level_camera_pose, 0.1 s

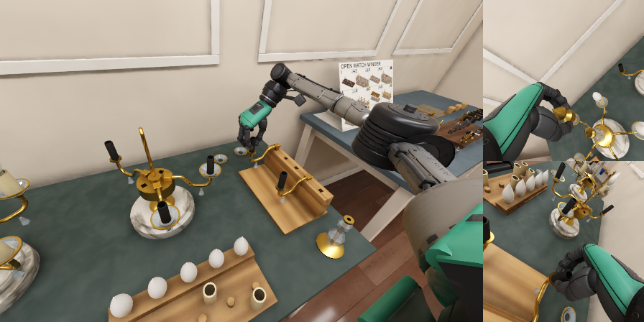R 64 362 533, 7 100 5, -88 9 -48, 11, tips 15 33 124, 24 58 125, 6 60 124, -9 40 59, -21 40 54. L -512 56 171, 0 100 0, 28 0 -96, 19, tips 15 -30 124, 24 -65 125, 6 -62 125, -10 -43 56, -22 -42 51. Base. Head -29 32. Camera 519, 5 63 77, 100 -7 0
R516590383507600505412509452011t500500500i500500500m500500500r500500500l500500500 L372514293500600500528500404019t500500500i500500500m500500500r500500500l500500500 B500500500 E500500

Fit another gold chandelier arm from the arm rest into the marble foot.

R516587383507600505412509452000t501515495i498493498m500494498r499501498l500501498 L372514293500600500528500404004t501487496i499509497m500505498l501501501
